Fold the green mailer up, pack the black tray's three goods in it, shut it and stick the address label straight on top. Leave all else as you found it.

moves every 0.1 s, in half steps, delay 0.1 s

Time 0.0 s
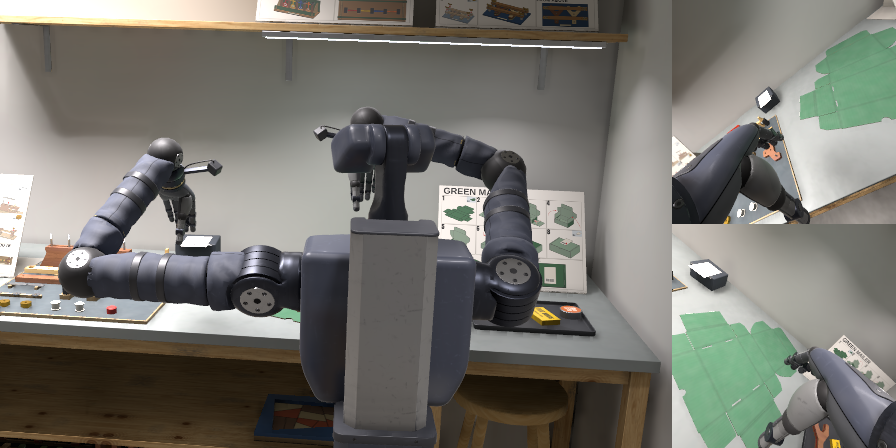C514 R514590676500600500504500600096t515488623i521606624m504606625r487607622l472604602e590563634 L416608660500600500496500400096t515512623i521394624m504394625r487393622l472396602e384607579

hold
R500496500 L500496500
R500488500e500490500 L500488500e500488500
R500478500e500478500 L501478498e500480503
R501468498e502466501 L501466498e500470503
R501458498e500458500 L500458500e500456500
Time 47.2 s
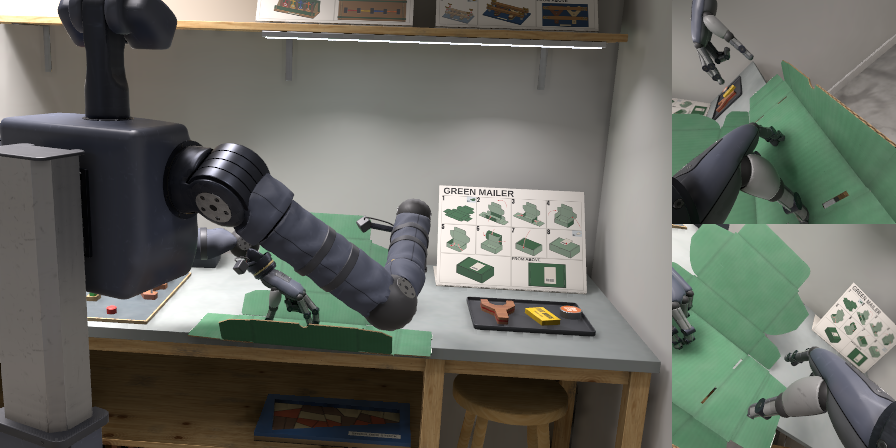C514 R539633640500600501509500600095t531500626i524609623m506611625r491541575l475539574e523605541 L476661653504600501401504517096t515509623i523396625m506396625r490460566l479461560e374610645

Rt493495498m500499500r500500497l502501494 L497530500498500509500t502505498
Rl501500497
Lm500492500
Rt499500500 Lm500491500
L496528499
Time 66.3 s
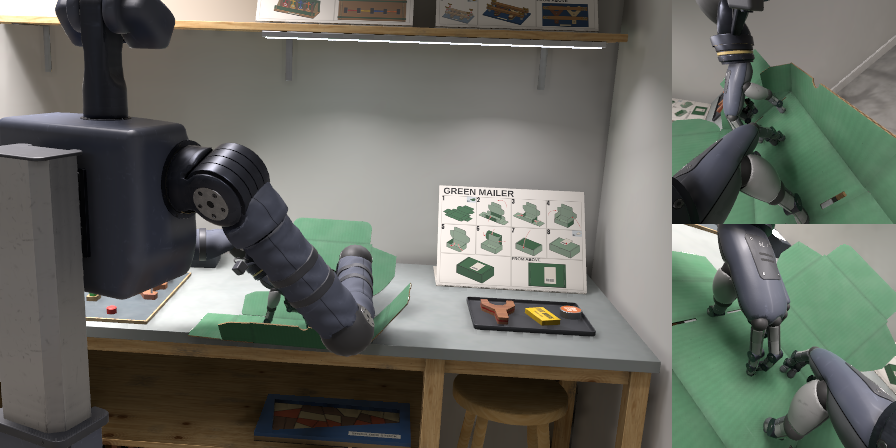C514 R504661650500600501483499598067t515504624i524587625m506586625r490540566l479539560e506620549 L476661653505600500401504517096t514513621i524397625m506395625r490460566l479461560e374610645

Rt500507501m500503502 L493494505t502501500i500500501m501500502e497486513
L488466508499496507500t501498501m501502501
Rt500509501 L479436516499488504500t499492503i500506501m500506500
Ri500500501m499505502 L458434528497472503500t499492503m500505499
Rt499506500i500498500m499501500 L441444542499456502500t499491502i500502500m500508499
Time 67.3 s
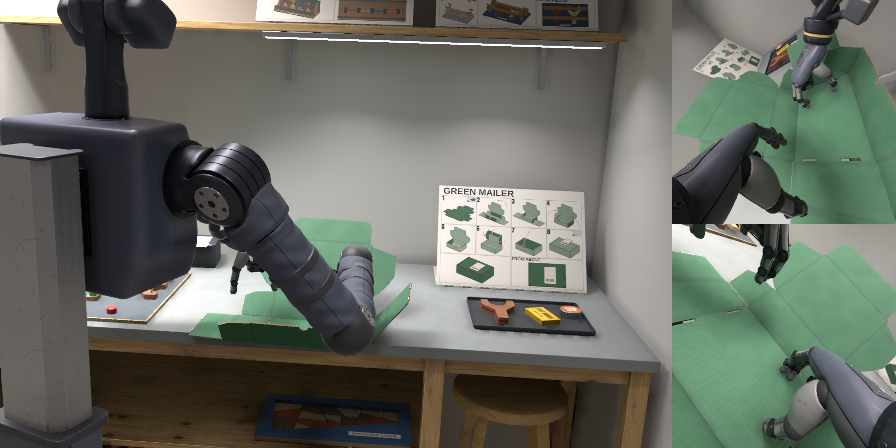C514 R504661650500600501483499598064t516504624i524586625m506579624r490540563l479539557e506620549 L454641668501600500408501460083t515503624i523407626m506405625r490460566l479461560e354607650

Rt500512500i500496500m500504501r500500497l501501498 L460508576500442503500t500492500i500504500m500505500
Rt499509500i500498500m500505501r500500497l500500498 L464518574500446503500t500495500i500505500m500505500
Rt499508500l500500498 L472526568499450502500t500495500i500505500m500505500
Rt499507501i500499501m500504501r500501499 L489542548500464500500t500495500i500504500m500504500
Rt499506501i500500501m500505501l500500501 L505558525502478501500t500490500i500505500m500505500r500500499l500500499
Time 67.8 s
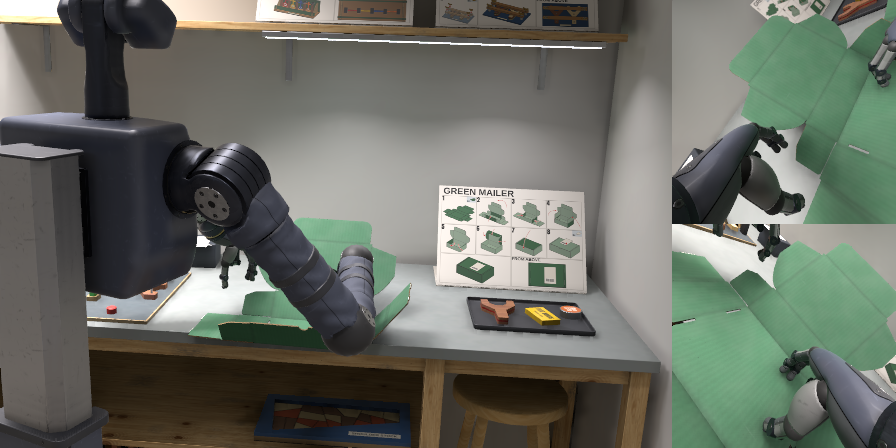C514 R504661650500600501483499598064t516504624i524586625m506581624r490540559l479540553e506620549 L443644686501600500439500421068t515495624i523413625m506412625r490460566l479461560e350609648

Rt499505501r500501502l500500502 L514560502t500498500i500501500m500501500
Rt499505500i500501500r500500503l500500503 L516550484t500491500i500505500m500505500r500500499e507514488
L512524463t500503500i501499500m500499500r500500501
Rr500500502 L510496448m500499500r500500501
Rt499505500l501499501 L517480439i501497500
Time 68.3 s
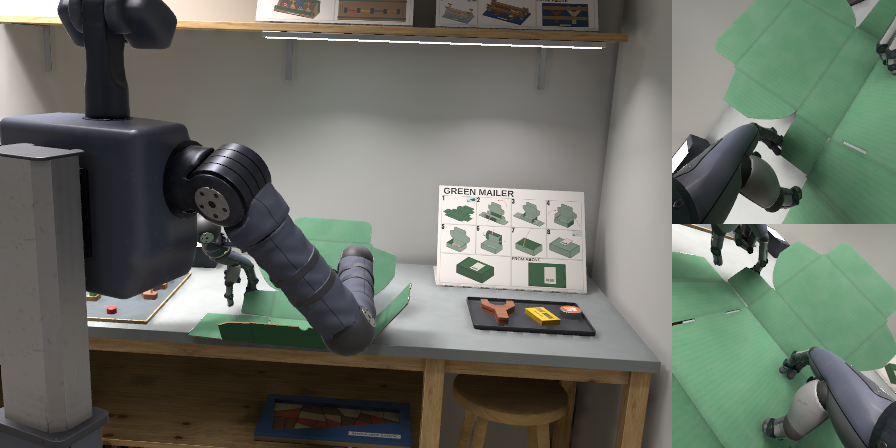C514 R504661651500600501483499598066t516503624i524585625m506583625r490541562l478540556e506620549 L445654681500600501444501417058t515488625i523416625m506416625r490460566l479461559e352613645

Rr500500501l501499501 L530476436
Rr500499501 L546480442
Rt499504501m500503501l500500501 L560490453
Rr500500501 L574500468
L578510482i501501500
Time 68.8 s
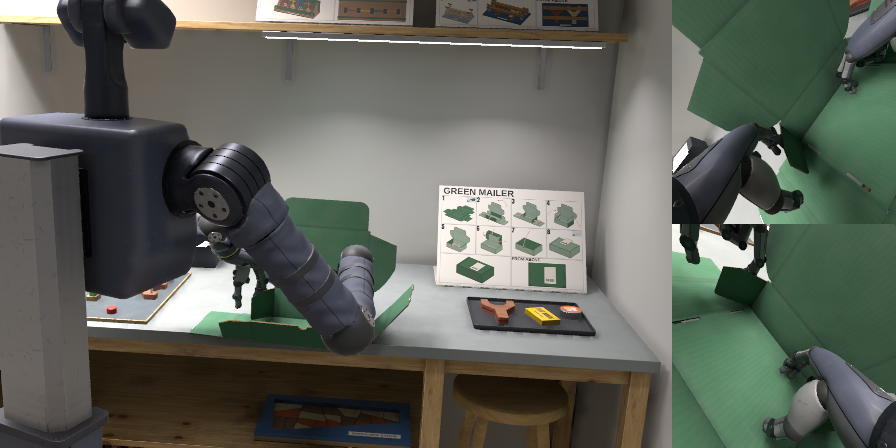C514 R505661651500600501483499599066t516504624i523585625m506584625r490540564l479539558e506620549 L454649666501600501444501417063t515492624i523414625m506415625r490460566l479461559e359617641

L565522497499502502500e555496496
L549526510i501500500e540494499
L538528516
L530524514
L500488500
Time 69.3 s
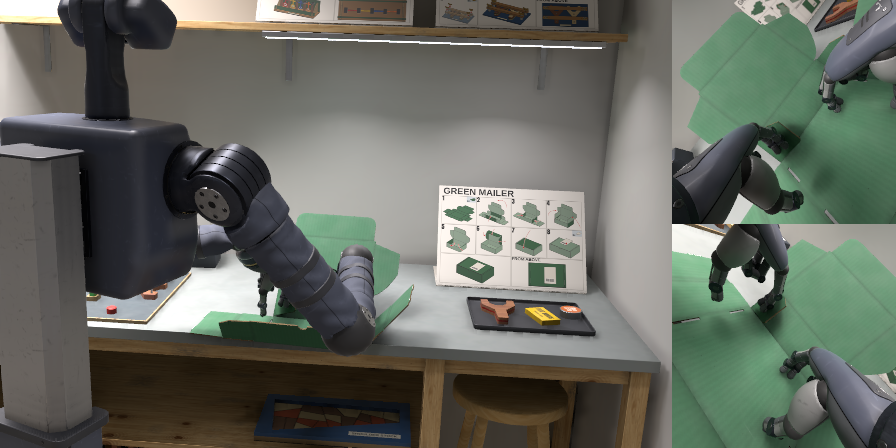C514 R505661651500600501483499599066t516504624i524586625m506584625r490541564l479539558e506620549 L468654666500600500443500418062t515492624i524415625m506415625r490460566l479461559e373616640

L469450484i500499500
L449432473
L443434465
L442448454501502498500e450500507
L442466441505506497500t500501500i499499500m500498500
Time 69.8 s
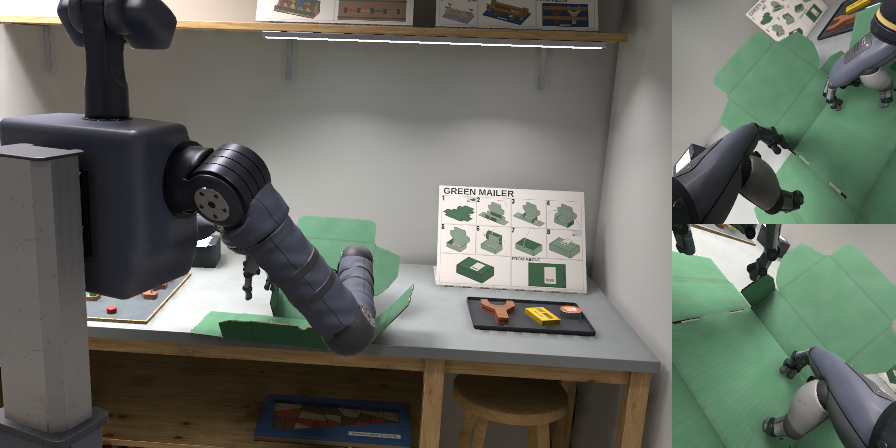C514 R505661651500600501483499599066t516504624i524586625m506584625r490541564l479539558e506620549 L457640659501600501443502418063t515492624i524414625m506415625r490460566l479461559e367616641

L444490427508512494500
L444510417511516491500t500502500i500498500m500498500
L444522411512518489500
L445522410512518489500t500503500i500497500m500498500e419516466
L447522411512518489500t500502500i500498500e420510465
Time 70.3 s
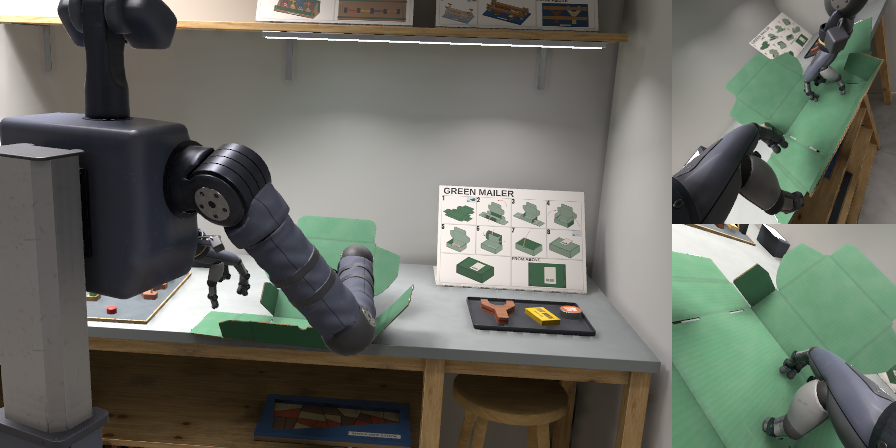C514 R505661651500600501483499599066t516504624i524586625m506584625r490541564l479539558e506620549 L442639638511599510434515426067t515494625i524413625m506412625r490460566l479461559e348621636

L451524418513516490500t500502500m500498500e426508461
L463536432511514491500e434504461
L476548451508510494500e444502467
L492562478503506497500
L506566502
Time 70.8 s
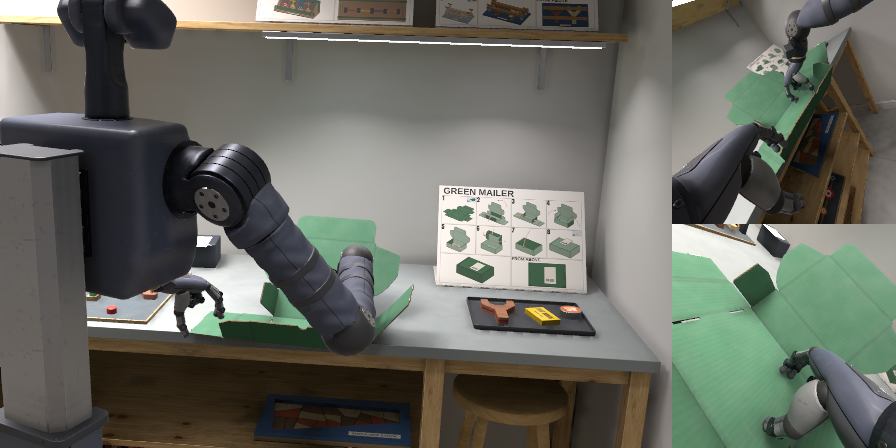C514 R505661651500600501483499599066t516504624i524586625m506584625r490541564l479539558e506620549 L431648619521596519427528437070t515496625i524411625m506410625r490460566l479461559e330622626

L515544528
L520516548
L528496563e515484536
L536494569e526486540
L554500566e543494536
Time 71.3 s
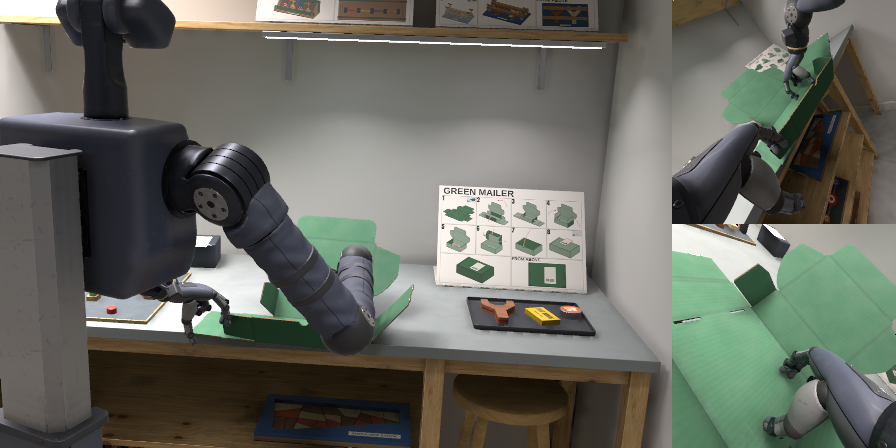C514 R504661650501600501483499599066t515505624i524586625m505585625r490541564l479539558e506620549 L435652628523595520428530438069t515496625i524411625m505413625r490460566l479461559e329621628

Rt500503500 L569504552m502497501e559502529
L575500532e568508518
L575506510e571514505
L569514492e567518491
L562522479i501498500m500501500e559520482
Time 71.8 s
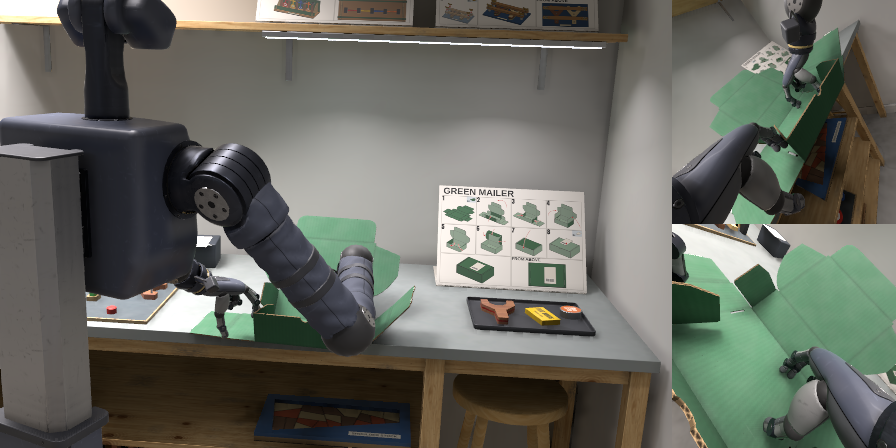C514 R504661651500600501483499598066t516504624i524586625m506584625r490541564l479539558e506620549 L452653636521596518427528437070t515496625i523412625m507409626r490460566l479461559e344622634

L550528471i501497500e548520477
L533524473
L505492504
L478456539
L464434559
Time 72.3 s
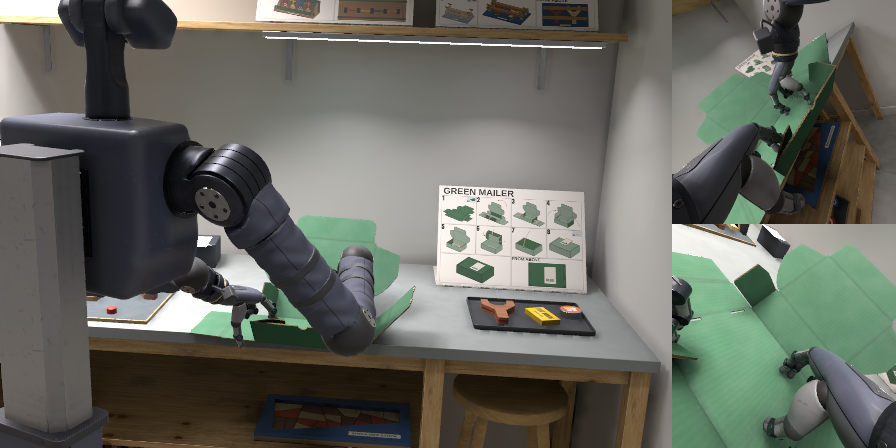C514 R504661651500600501483499598066t516504624i524586625m506585625r490541564l479539558e506620549 L459655633521596518427528437072t515496625i524409625m507410626r490460566l479461559e354625630

L458432556500500500500t500501500m500499500e458462543
L452446536503500497500e446468530
L444466514506500492500t500503500i500498500m500497500e431480508
L433498480512500486500t500503500e411496473
L424524457518500481500t500504500i500496500m500496500e396504444
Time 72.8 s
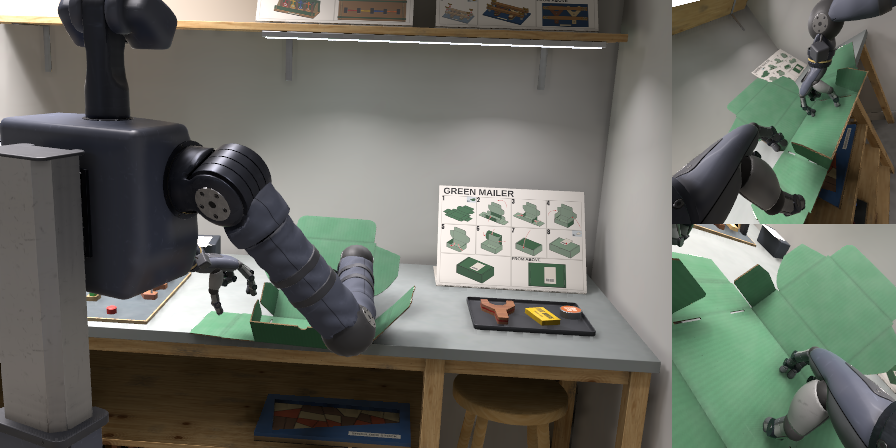C514 R504661651500600501483499598066t516504624i524586625m506584625r490541564l479539558e506620549 L445640641526594522429534439075t515498625i524408625m507408626r490460566l479461559e340617638

L424540447522500477500t500504500m500496500e390502429
L430550449522498474500e398494423
L443564463524500471500t500501500e418492426
L455576476528500469500e447496442
L466590485530500468500e481508461
